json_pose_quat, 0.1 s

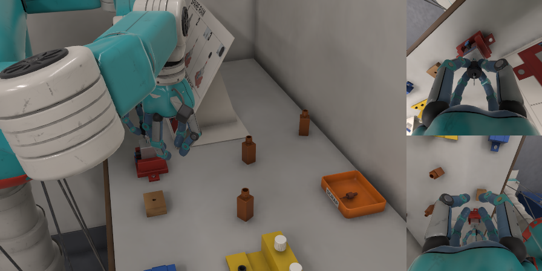R 346 -300 183, -1 0 -100, -72 69 1, 26, tips 0 -19 123, 20 0 123, 0 20 124, -20 0 123. L 339 -81 104, 0 0 -100, -10 99 -1, 21, tips 0 18 123, 18 0 123, 0 -17 123, -17 0 123. Base. Camera 215 -898 573, 25 82 -52, 94 -32 -5
{"right": {"position": [0.346, -0.300, 0.183], "rotation": [0.002, 0.393, -0.920, -0.003], "gripper": 0.026, "thumb": [0.000, -0.019, 0.123], "index": [0.020, 0.000, 0.123], "middle": [0.000, 0.020, 0.124], "ring": [-0.020, 0.000, 0.123]}, "left": {"position": [0.339, -0.081, 0.104], "rotation": [0.002, -0.051, 0.999, -0.003], "gripper": 0.021, "thumb": [0.000, 0.018, 0.123], "index": [0.018, 0.000, 0.123], "middle": [0.000, -0.017, 0.123], "ring": [-0.017, 0.000, 0.123]}, "base": [0.000, 0.000, 0.000]}

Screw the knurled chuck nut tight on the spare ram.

{"right": {"position": [0.346, -0.300, 0.182], "ring": [-0.021, 0.000, 0.123]}, "left": {"position": [0.339, -0.081, 0.103], "rotation": [0.001, -0.048, 0.999, -0.003], "gripper": 0.025, "thumb": [0.000, 0.020, 0.123], "index": [0.020, 0.000, 0.123], "middle": [0.000, -0.019, 0.123], "ring": [-0.019, 0.000, 0.123]}}
